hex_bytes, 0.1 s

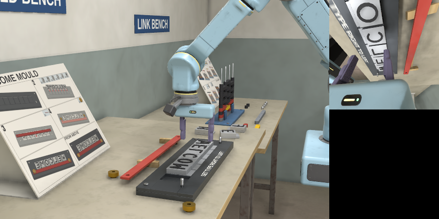R 56 298 1151, -1 100 -1, -96 -1 28, 64. Camera 383, 0 19 98, 100 0 0

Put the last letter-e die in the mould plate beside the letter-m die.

6A77C68057FB8057CC1AB
